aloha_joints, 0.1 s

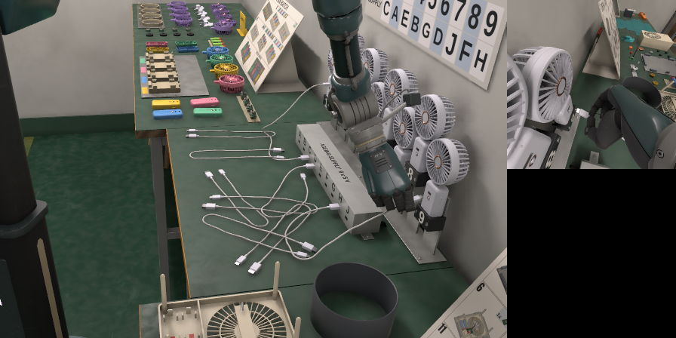R joints -3 94 -67 80 -120 46 12, 130 -732 919, 24 -41 -88, -94 -32 -11, 0, tips 17 38 107, 19 51 108, 7 45 63, -10 43 56, -22 42 50. Torso joints 878. Base. Camera -738 -602 1470, 85 17 -51, 22 -97 4
[-0.048, 1.641, -1.167, 1.399, -2.093, 0.810, 0.207, 0.00, 0.017, 0.038, 0.107, 0.019, 0.051, 0.108, 0.007, 0.045, 0.063, -0.010, 0.043, 0.056, -0.022, 0.042, 0.050, 0.878, 0.000, 0.000, 0.000]

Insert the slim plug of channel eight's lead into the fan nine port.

[-0.041, 1.617, -1.155, 1.373, -2.116, 0.842, 0.214, 0.00, 0.018, 0.044, 0.104, 0.021, 0.045, 0.104, 0.007, 0.045, 0.063, -0.011, 0.043, 0.057, -0.022, 0.042, 0.051, 0.878, 0.000, 0.000, 0.000]
